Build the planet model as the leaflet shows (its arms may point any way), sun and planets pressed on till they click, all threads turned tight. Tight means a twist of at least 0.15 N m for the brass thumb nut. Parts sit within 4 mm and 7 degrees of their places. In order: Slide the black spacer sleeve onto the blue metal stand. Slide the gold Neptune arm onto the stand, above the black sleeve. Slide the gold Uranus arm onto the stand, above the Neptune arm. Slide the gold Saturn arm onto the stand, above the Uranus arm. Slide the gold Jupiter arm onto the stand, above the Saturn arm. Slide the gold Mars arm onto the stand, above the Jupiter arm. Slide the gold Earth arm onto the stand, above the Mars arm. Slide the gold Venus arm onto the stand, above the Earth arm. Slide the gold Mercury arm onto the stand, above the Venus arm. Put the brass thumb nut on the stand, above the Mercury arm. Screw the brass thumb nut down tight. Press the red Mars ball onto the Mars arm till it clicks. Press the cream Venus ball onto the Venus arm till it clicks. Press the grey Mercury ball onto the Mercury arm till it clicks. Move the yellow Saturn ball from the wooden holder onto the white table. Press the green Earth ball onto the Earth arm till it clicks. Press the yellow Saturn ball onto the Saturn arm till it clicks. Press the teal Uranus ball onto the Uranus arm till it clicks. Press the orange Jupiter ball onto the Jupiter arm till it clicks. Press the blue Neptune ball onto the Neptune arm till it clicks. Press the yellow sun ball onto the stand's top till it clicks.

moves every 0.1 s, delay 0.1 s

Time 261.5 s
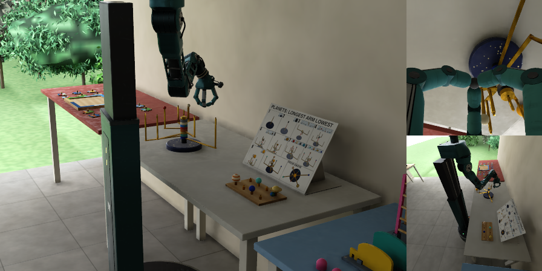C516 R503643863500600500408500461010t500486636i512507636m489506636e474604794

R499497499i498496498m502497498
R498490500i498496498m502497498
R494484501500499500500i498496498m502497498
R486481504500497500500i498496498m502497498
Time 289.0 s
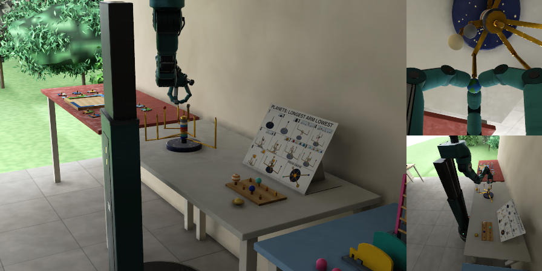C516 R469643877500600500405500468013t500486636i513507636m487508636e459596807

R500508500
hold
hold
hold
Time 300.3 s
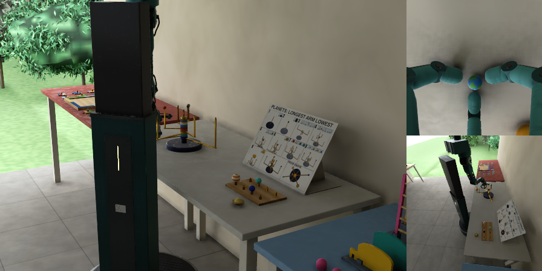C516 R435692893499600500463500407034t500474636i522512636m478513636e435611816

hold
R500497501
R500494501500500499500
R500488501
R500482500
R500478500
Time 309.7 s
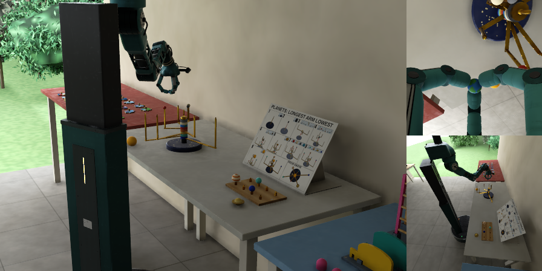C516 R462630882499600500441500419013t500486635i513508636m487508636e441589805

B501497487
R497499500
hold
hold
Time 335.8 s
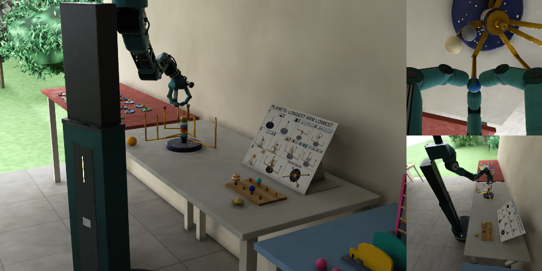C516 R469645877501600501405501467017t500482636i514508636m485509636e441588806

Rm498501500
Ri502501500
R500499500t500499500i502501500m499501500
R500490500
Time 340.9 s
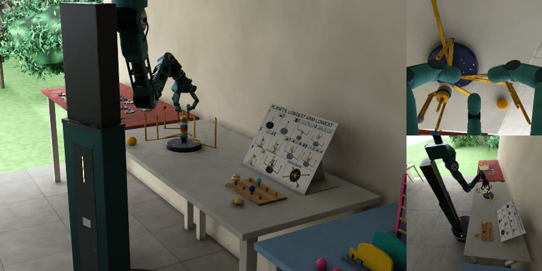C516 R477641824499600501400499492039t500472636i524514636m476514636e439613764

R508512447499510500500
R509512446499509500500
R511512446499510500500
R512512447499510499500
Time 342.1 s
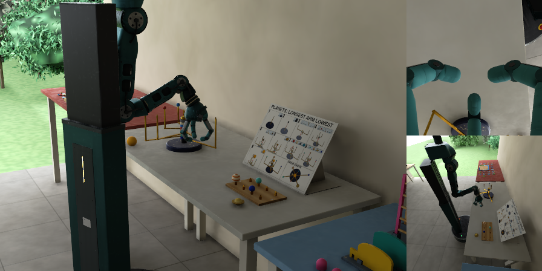C516 R494656756499600501407499536039t500472636i524514636m476514636e419616738

R526512452499510500500
R527512452499510500500
R528511452499509499500
R528511452499509499500
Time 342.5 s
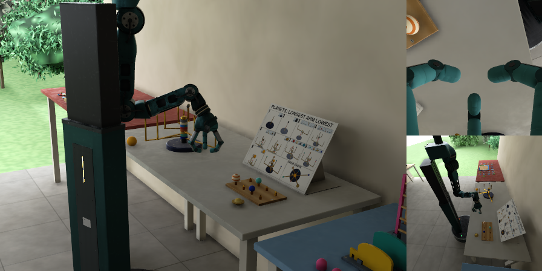C516 R504661735499600501413498550039t500472636i524514636m476514636e426617743

R527511452499509499500
R527511452499508499500
R527511452499507500500
R528511452499507500500
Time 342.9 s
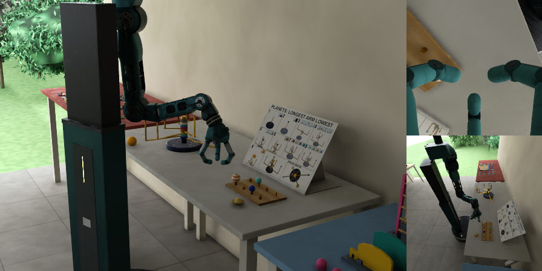C516 R515666715499600501420499560039t500472636i524514636m476514636e440616740

R528512453499507499500
R527513454499506499500
R524515458499505500500
R521517465499505500500
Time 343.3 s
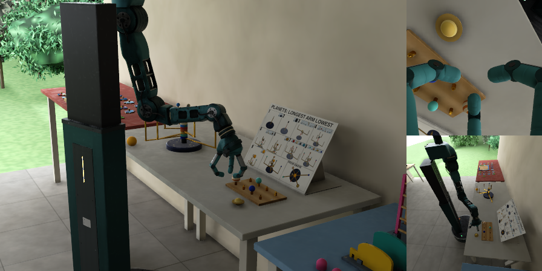C516 R526672694499600501426499568039t500472636i524514636m476514636e454613732

R515518476
R509516487499502499500
R504509495
hold
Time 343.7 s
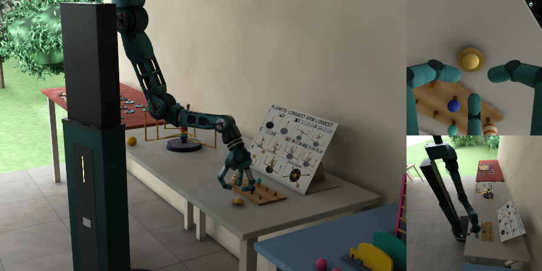C516 R530679685499600501430499571039t500472636i524514636m476514636e461610727

hold
hold
hold
hold
R501507498499500500500
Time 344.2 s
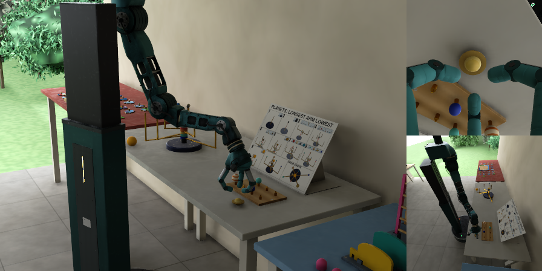C516 R531679685500600501430499571039t500472636i524514636m476514636e461610727

R502515496
R501518496
R500517498
R500515500
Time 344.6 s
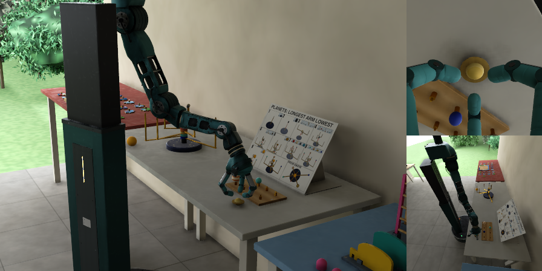C516 R531685684500600500430500571039t500472636i524514636m476514636e463609726

R500512501
R500507501
hold
R500500500
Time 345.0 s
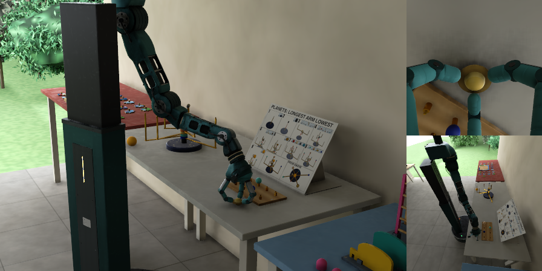C516 R531689684500600500430500571039t500472636i524514636m476514636e464608725

hold
Rt500503500i498499500m502499500
Rt500505500i496498500m504497500
Rt500505500
Rt500504500i496498500m504497500
Rt500503500i496498500m504497500
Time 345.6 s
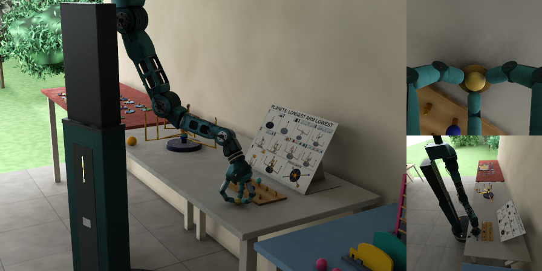C516 R531689684500600500430500571029t500477636i520512636m480511637e464608725

Ri496498500m504497500
Rt500503500i496498500m504497500
Rt500503500i496498500m504497500
Rt500504500i500500501m501500500
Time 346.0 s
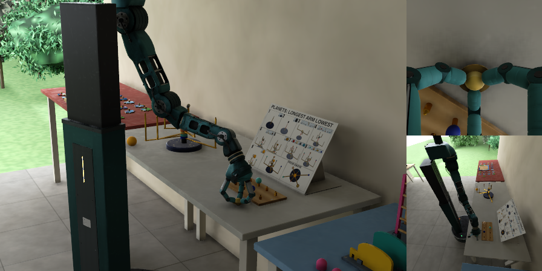C516 R531689684500600500430500571021t500481636i517510637m484509637e464608725

Rt500504500i501500500
Rt500500499i498499498m502499498
Rt500501498i494497497m505497497
R500499500t500501498i493496496m506497496
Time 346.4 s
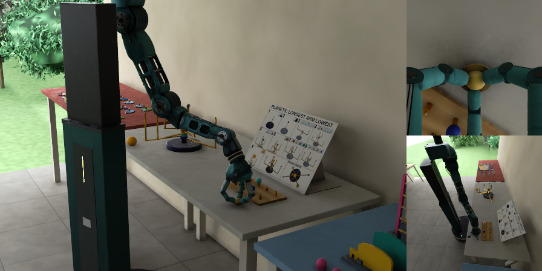C516 R531689684500600500430500571021t500482636i517510637m484509637e464608725

R500491500i494497497m506497497
R499482501
R495473507500499500500
R491467516500498500500
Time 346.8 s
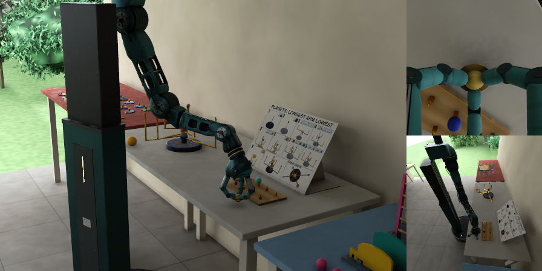C516 R530682685500600500429500571020t500481636i516509637m485509637e461610727

R483470529500496500500
R477475538500495500500
R474480543501494500500
R474483545501493500500
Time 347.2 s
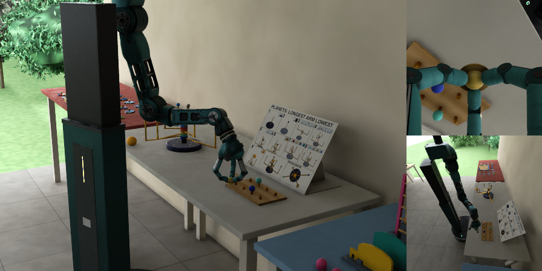C516 R522671700501600499425501566020t500481636i516509637m485509637e447615736

R474485546501492501500
R474485545500492501500
R474484545500491501500
R473484546501490501500
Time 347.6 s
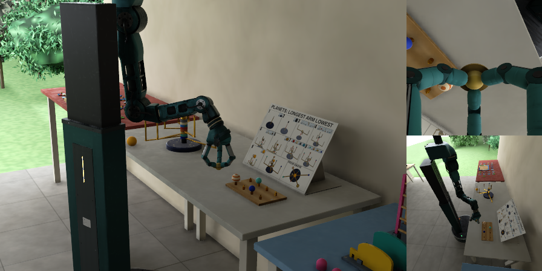C516 R511664719501600499417501556020t500481636i516509637m485509637e432617742

R473485546501488501500
R473485545501487500500
R474485545501486500500
R474485545501485501500
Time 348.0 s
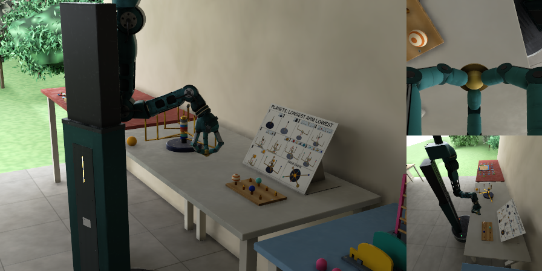C516 R501658736501600499410501543020t500481636i516509637m485509637e422616743

R474485545501483501500
R473485545501481501500
R473485546501480501500m504496497
R474485546501479501500m504496497
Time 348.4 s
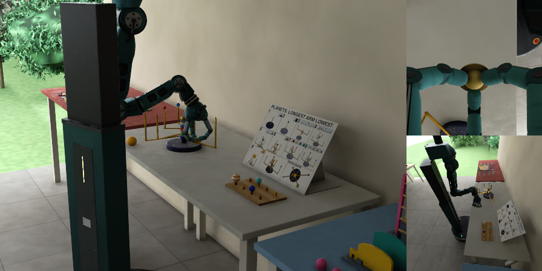C516 R490651756501600499402501518020t500481636i516509637m485509637e415615737

R474485546501478501500m504496497
R474484546501477501500m504496497
R473484546501477501500i496496498m504496497
R473485546501478501500m504496497
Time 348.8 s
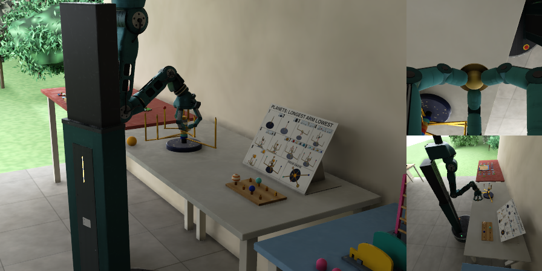C516 R478643777501600499402501481020t500481636i516509637m485509637e420615731

R473484546501479501500m504496497
R474484546501479501500i496496497m504496497
R474484546500481501500i496496497m504496497
R473484547500482501500i496496497m504496497
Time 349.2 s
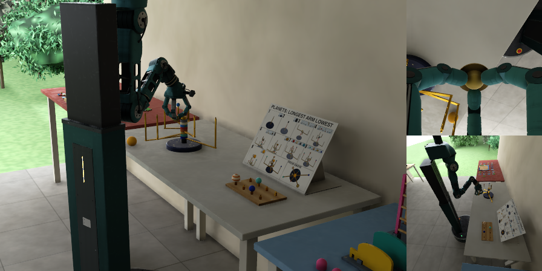C516 R467637797501600500412500453020t500481636i516509637m485509637e429617739

R473484547501484501500i496496497m504496497
R473484547501485501500i496496497m504495497
R473485546500486500500i496496497m504495497
R474486545500487500500i496496497m504495497
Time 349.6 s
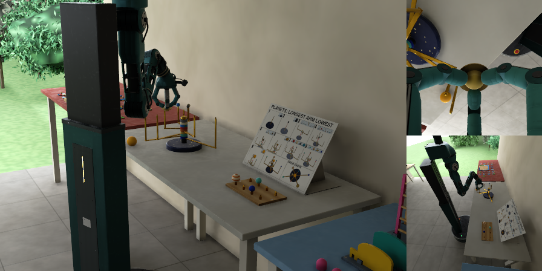C516 R456630816501600500425500434020t500481636i516509637m485509637e433616756

R476490541501490501500i496496497m504495497
R479496536501492501500i496496497m504495497
R485504526501494501500i496496497m504495497
R491509515i496496497m504495497
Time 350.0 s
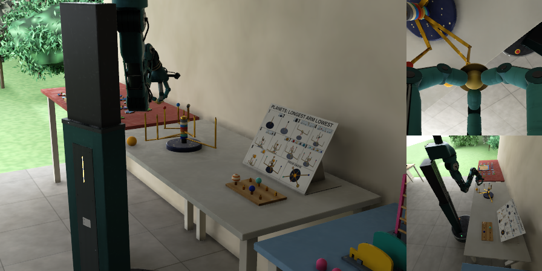C516 R447628832500600500434500425020t500481636i516509637m485509637e432613768

R496507506501499500500i496496497m504495497
Ri496496497m504495497
R500500500i496496497m504495497
Ri496496497m504495497
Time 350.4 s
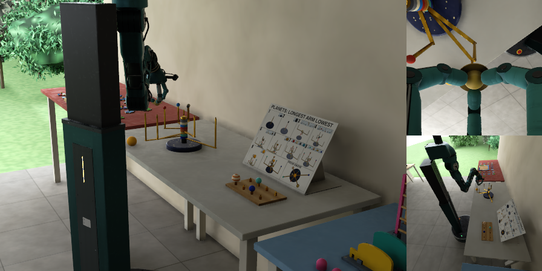C516 R446630834501600500434501425020t500481636i516509637m485509637e432613768

R500501500i496496497m504495497
R500508500500500501500i497496497m504495497
R500515500i497496497m504495497
R500519499i497496497m504495497
R500520499i497496497m504495497
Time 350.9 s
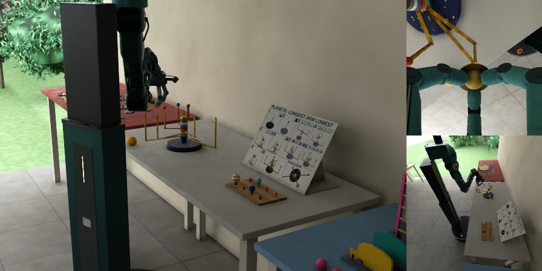C516 R446634834500600500434500425020t500481636i516509637m485509637e432613766

R499516500i497496497m504495497
R500511500i497496497m504495497
R500508500500500500500i497496497m504495497
R500507500i497496497m504495497
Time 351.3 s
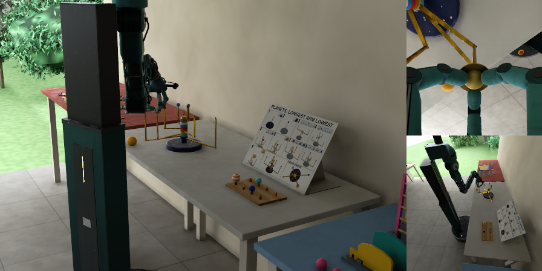C516 R446640834500600500434500425020t500481636i516509637m485509637e432614762

R500504500i497496497m504495497
Ri497496497m504495497
Rt500503499i497496498m504495497
Ri497496498m504495497
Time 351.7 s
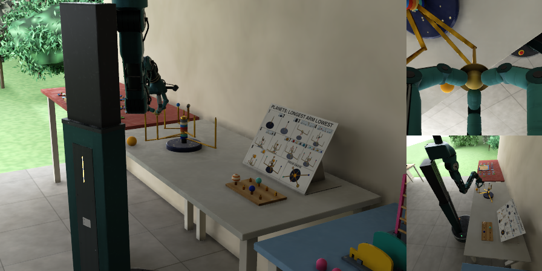C516 R446642833500600500434500425020t500481636i516509636m485509637e432614762

R500501500i497496498m504495497
Ri497496497m504495496
R500502500i497496497m504495496
R500505500t500502499i497496498m504495497
R500508500i497496498m504495497
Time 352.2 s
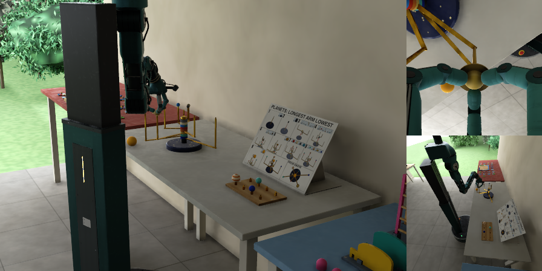C516 R446642834500600500434500425020t500481636i517510636m485509636e432615761

R500509500i497496498m504496497
R501509500i497495498m504496498
R501509500i497495498m504496497
Ri497496499m504496498
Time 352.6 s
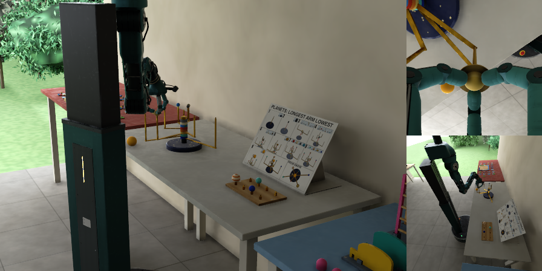C516 R446643833500600501434501425020t500481636i517510635m485509636e432615761

Rt500502499i495497498
hold
Ri496498499m504498499
R500505500t500501500i498499500m501499500
R500501500t500499500i500500501m500500501
R500499500i501501500m499501500
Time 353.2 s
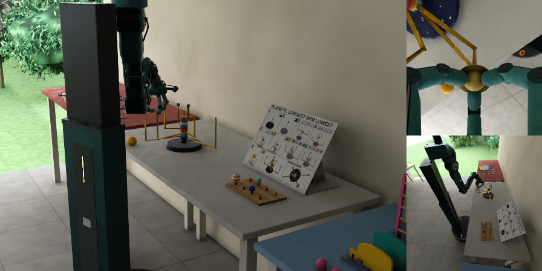C516 R446643833500600501434500425021t500481635i517510635m485509635e432615761

R500497500t500497500i502501500m498501500
R500490500t500497500i503502500m497502500
R500483500t500495501i505503501m494503501
R501484500t500496501i504502501
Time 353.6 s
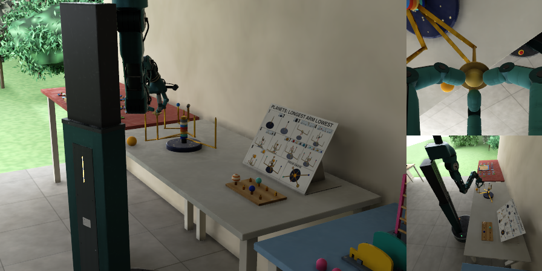C516 R446639833500600500434500425028t500477635i520511635m482511636e432614763

R501488501t500497501m496502501
R500494501
hold
Rt500499500
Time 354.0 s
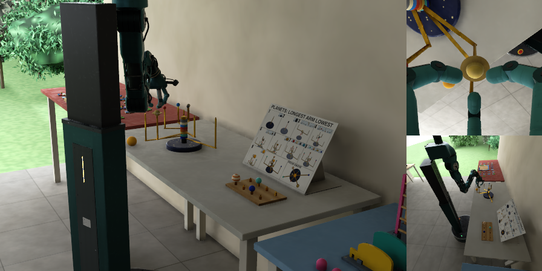C516 R446636834500600500434500425034t500474636i522513636m478513636e432614765

hold
Rt500499501m499501501
Rt500493506i506504506m493504506
Rt500479514i522513515m478513515
Rt500457516i535520517m466520516
Rt500453510i540523510m460523510
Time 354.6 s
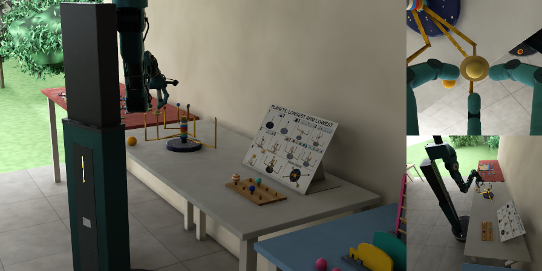C516 R446636834500600500434500425063t500461647i534520647m465520647e432614765

Rt500467503i528516503
Rt500481498i519511498m481511498
hold
Rt500496499
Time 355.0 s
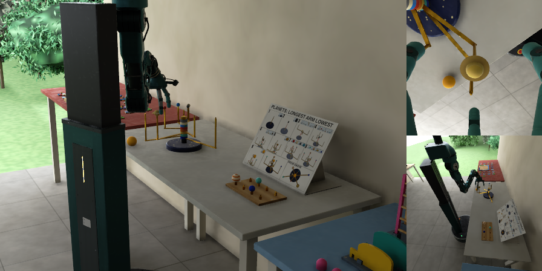C516 R446636834500600500434500425146t500418653i570541653m430541653e432614765

hold
hold
R503494495500501500500t500506500i497498500m503498500
R508489488500502500500t500513500i492495500m508496500
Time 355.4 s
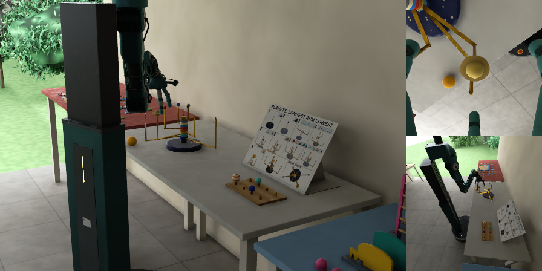C516 R446636833500600500434500425148t500416652i573542652m427542652e432614765

R515491477500505500500t500512500i489494500m510494500
R521497468499508500500t500509500i490494500m510494500
R525504461499510499500t500506500i490494500m510494500
R527509457500511499500t500505500i490494500m510494500
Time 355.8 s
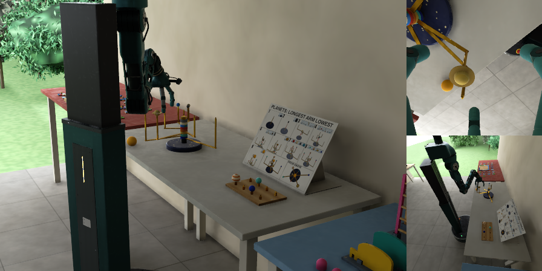C516 R453633823500600500428500431125t500430653i561535652m439535653e433616756

R528511456500513500500t500505500i490494500m510494500
R528512456500514500500t500506500i490494500m510494500
R529512456499515500500t500507500i490494500m510494500
R529512456499516499500t500508500i490494500m510494500
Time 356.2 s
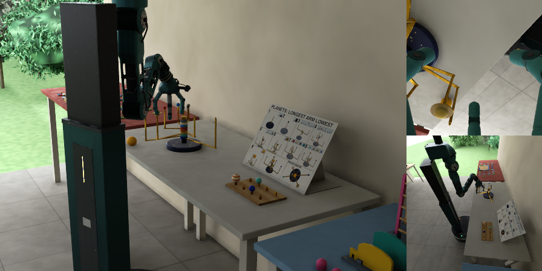C516 R463637806499600501417500444104t500436653i551529652m449529653e431617744

R528512456499518499500t500508500i490494500m510494500
R528513456499519499500t500509500i490494500m510494500
R529512457500520499500t500509500i490494500m510494500
R531512458500520499500t500509500i490494500m511494500
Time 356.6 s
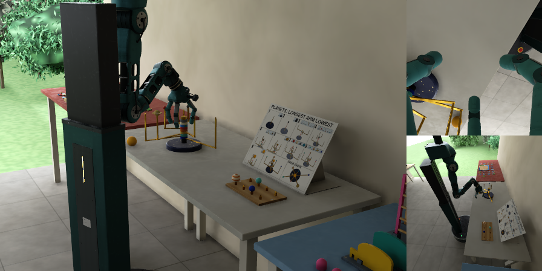C516 R476643784499600500404499471076t500447653i537522653m462522653e422616733

R533512460499520499500t500511500i489494500m511494500
R536513462499519499500t500512500i490494500m510494500
R539513464499518499500t500512500i495497500m505497500
R541512466499516499500t500513500i496498500m504498500
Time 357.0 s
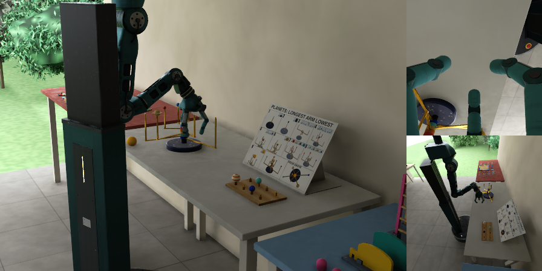C516 R488648769499600501400499496052t500459653i527515653m473516653e420616735

R543512469499514499500t500503499i498499499m502499499
R545512471499511499500t500508497i487493495m513493495
R546512472499509499500t500503500i499500500m501500500
R546511473499508499500
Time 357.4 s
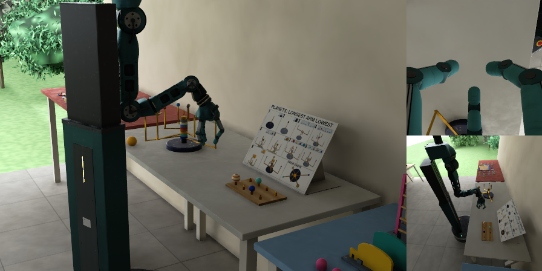C516 R508654753499600501402499519032t500470651i519511650m481511651e432617743

R546511473499507499500t500501501
R547511472499506499500t500506498i493496497m507496497
R547512473499505499500t500502500i501501500m499501500
R546512474499505499500
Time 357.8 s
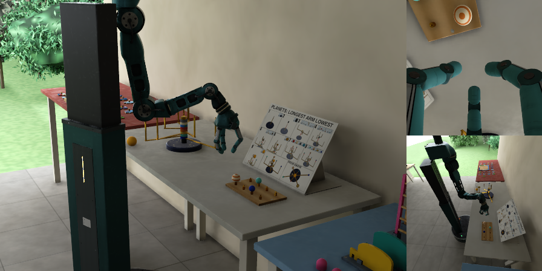C516 R527659741499600500404499529029t500475651i519511651m481511651e448615743

R546512473499504499500
R545513474500503499500
R540515477500503499500
R534517481
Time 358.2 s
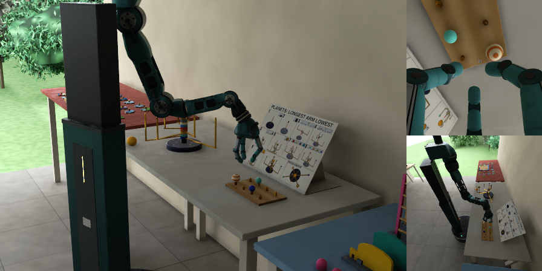C516 R546665729499600501406499535036t500474652i523513652m477513652e466609739

R523517488499501499500
R513515494
R506509499
hold
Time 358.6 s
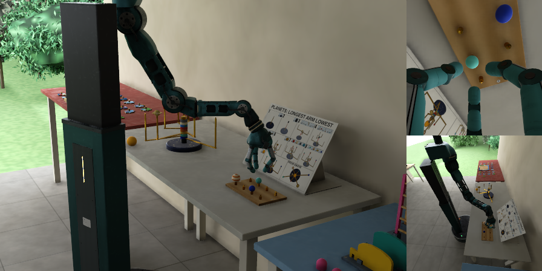C516 R554672724499600500407499536036t500474652i523513652m477513652e473606738

R500500501
R500500501500500500500
hold
R500500500
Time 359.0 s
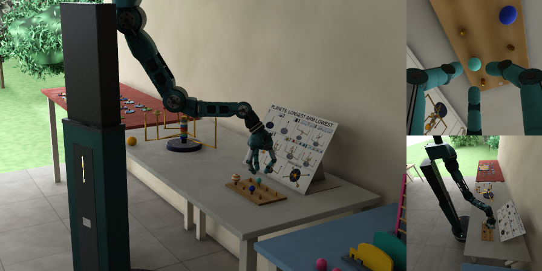C516 R554672724500600500407500536036t500474652i523513652m477513652e473606738

R500501500
R500508500
R500514500
R499517500
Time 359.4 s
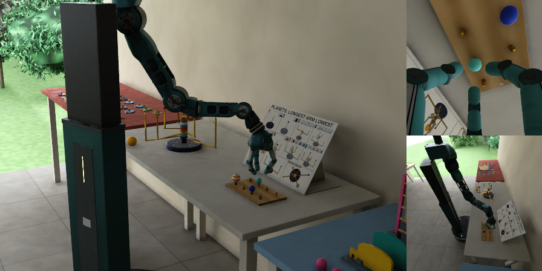C516 R554674724500600500407500536036t500474652i523513652m477513652e473605738

R500517500
R500515500
R500511500
R500506501
